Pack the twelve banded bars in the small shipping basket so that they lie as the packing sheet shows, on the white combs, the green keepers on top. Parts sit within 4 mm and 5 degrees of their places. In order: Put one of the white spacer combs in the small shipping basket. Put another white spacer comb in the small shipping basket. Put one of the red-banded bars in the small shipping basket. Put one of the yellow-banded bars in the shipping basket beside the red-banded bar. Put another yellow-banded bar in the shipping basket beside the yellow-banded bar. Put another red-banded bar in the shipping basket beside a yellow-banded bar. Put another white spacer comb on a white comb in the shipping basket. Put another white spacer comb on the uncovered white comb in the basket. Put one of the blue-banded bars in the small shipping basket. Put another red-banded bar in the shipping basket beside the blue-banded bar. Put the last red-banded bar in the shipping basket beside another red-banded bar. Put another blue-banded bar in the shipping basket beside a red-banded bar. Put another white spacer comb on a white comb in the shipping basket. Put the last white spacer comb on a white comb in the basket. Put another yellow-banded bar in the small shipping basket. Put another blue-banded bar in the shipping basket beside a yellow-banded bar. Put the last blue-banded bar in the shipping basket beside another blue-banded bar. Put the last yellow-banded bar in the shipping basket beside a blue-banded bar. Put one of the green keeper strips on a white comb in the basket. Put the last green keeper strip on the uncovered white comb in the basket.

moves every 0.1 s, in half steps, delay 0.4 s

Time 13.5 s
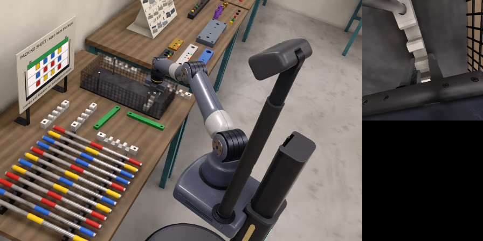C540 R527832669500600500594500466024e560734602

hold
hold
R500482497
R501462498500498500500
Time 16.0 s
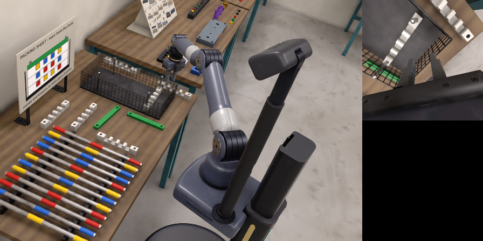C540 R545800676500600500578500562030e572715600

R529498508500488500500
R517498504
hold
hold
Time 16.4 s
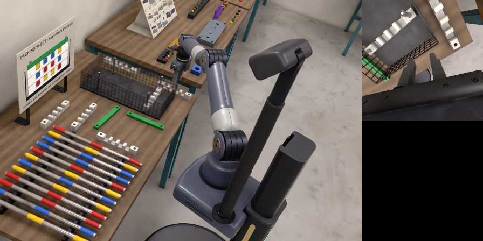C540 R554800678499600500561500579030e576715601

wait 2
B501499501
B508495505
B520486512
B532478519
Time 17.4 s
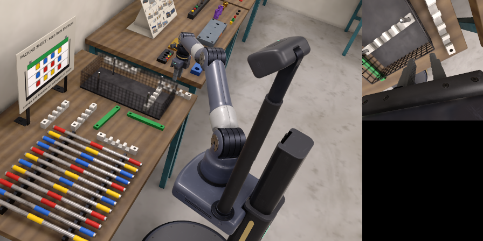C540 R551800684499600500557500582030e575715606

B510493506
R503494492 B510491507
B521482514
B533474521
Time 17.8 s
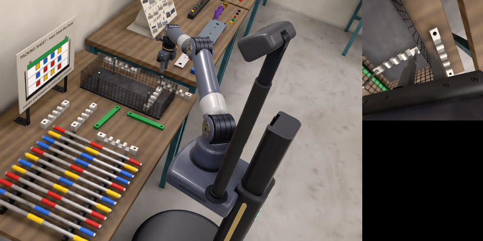C540 R533800698500600500551500586030e562716621

B538470524
B536471523
B528478517
B516488510
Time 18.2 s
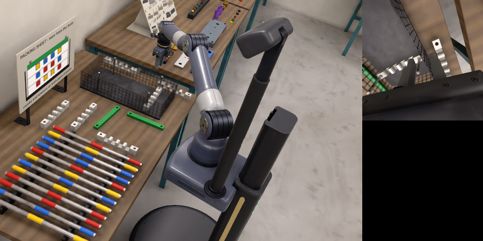C540 R525800703499600500548500587030e557715628

B508493506
B512488509
B523477516
B532468521
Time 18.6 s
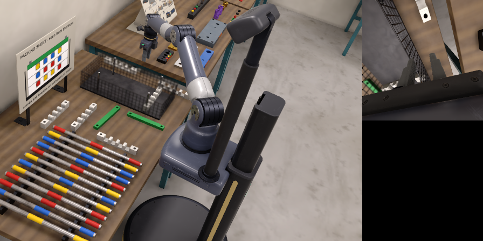C540 R508800716500600500543500590030e544716642

B535465523
B531470521
B522478515
B510490507
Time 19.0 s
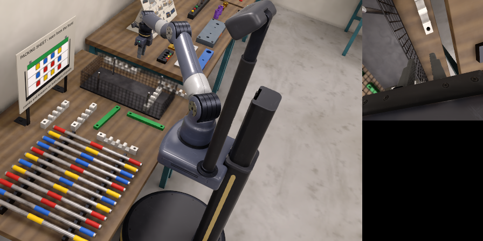C540 R500800721500600500540500592030e539715649

hold
hold
hold
hold
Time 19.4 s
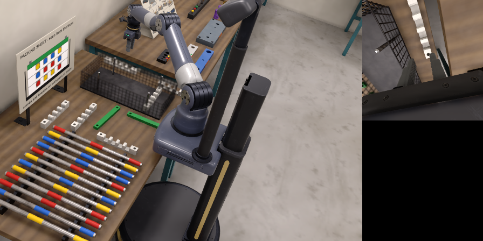C540 R485801732500600500535500594030e527715662

R499516504500500500509
R497536508
R498570510
R498592510
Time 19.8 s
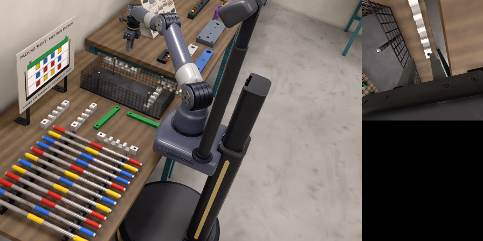C540 R485800732500600500535500594030e526715663

R498598506
R499588502
R501574498
R501560498
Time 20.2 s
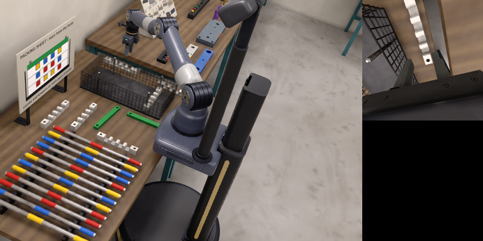C540 R484811734500600499535501594039e525722665

R501544498
R501530498
R501514498
hold
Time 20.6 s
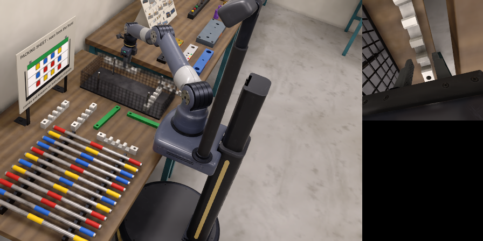C540 R484830734500600499535501594039e523734669

hold
hold
hold
hold
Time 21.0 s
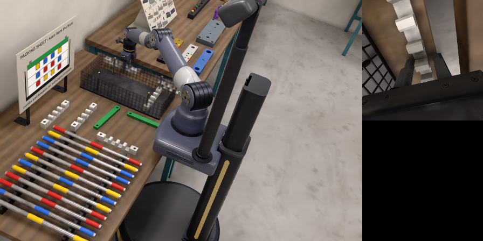C540 R484836734500600500535500594039e523739669

hold
hold
R501498498500500500460
hold
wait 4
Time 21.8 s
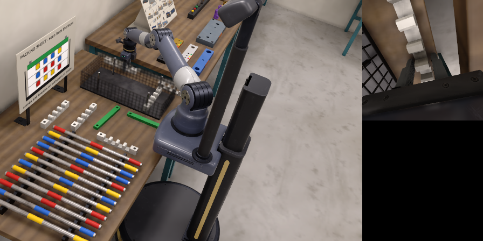C540 R484836734500600500535500594030e523739669

R501488498
R501470498
R501446498
R501426498
R501426498
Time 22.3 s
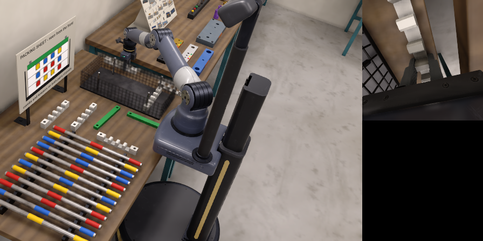C540 R484835734500600500535500594024e523739669

R501444498
R502470497
hold
R501496498
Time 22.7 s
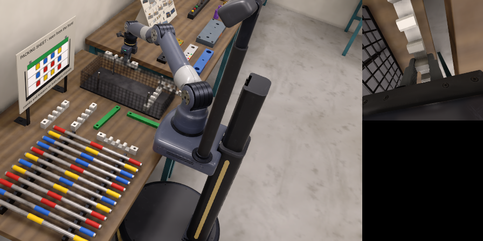C540 R484823734500600500535500594024e524732668

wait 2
R501480498
R500460497
R499438494500510500500
R500426490500522500500
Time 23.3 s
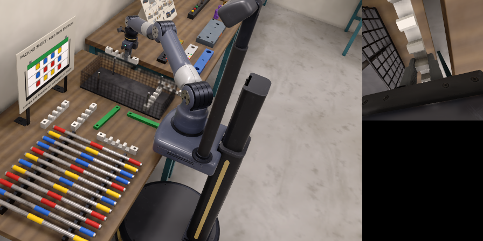C540 R484818734500600500535500594024e524728667

R499428487500530500500
R499440484500534500500
R498448482500536500500
R498450479500534500500
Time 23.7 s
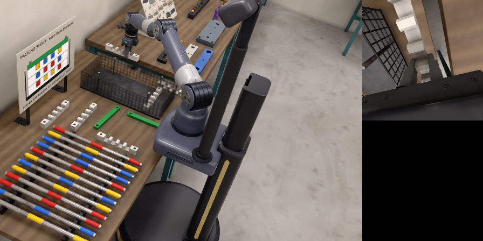C540 R484811734500600500537500593024e525724666

R495454472500534500500
R494456467500536500500
R495460462500536500500
R494464459500536500500
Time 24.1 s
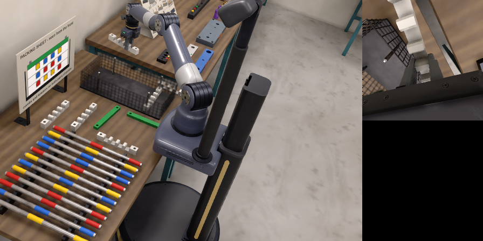C540 R483797731500600500559500581024e526715662

R494470457499534502500
R492476453499534502500
R491482450500536500500
R491486450498536499500
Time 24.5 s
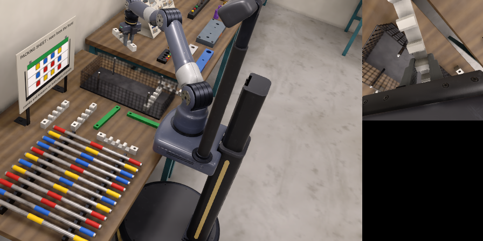C540 R482788724500600500578500562024e526706656

R491490450498534499500
R492494448500534500500
R491496447500536500500
R491496447500536500500
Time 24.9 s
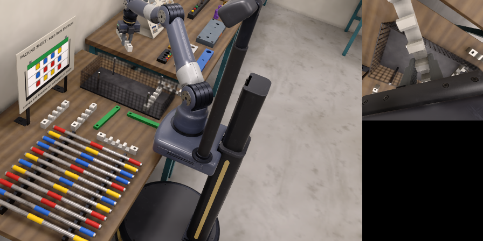C540 R480783715500600500592500539024e527698650

R491498447499534502500
R491498447499534502500
R492498448500536500500
R491498447500536500500
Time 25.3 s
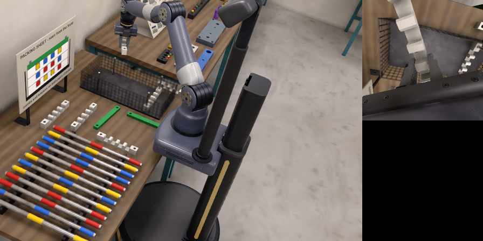C540 R478782704500600500599500513024e527692643

R490498441500532500500
R489498436500526500500
R491496447500516500500
R495498465500508500500
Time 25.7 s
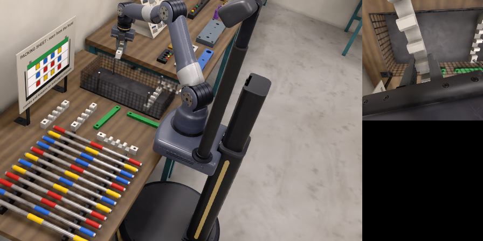C540 R476782692500600500599500486024e527687637

R499498484
hold
hold
hold
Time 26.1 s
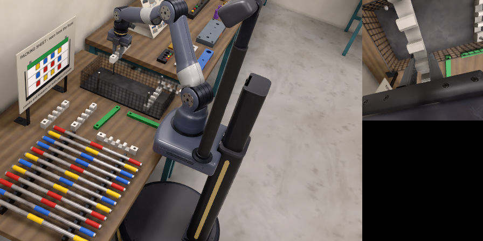C540 R473782680500600500595500467024e527683630

hold
hold
R502500501
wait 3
R485504507
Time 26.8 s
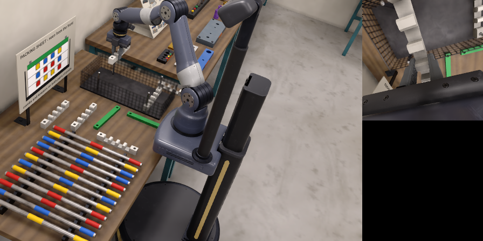C540 R473782678500600500594500466024e527682629

R467512516
R447532526
R437552531
R449566523500502500500
R471570514
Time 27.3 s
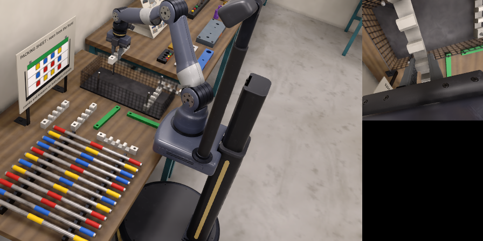C540 R472783679500600500594500466024e526683630

R491560506
R500546500
R503536500
R501534498
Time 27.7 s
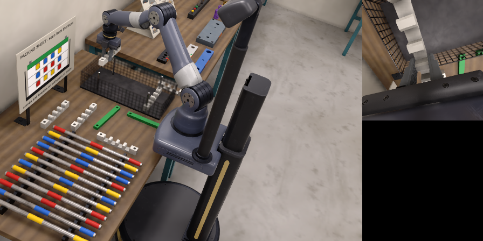C540 R461791684501600500594499466024e516695637

R503546500
R503564500
R503572500
R503572500
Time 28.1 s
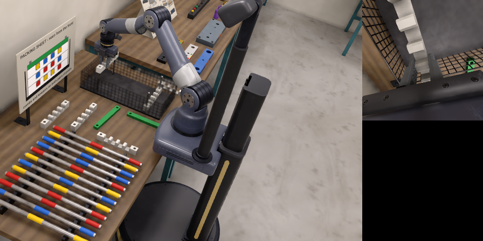C540 R458805685500600500594500466024e512701640

R503568500
R501558498
R500544500
R503530500
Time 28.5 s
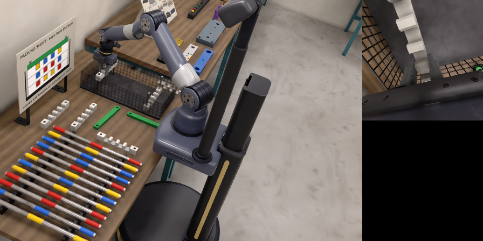C540 R458818685500600500594499466024e509707643

R503512500
R503502500
hold
hold
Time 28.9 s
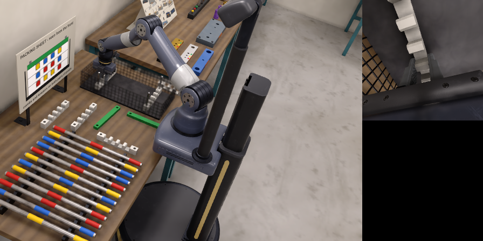C540 R458831685500600500594500466024e506715645

R501502498500500500514
R501502498500500500507
hold
R503496500
hold
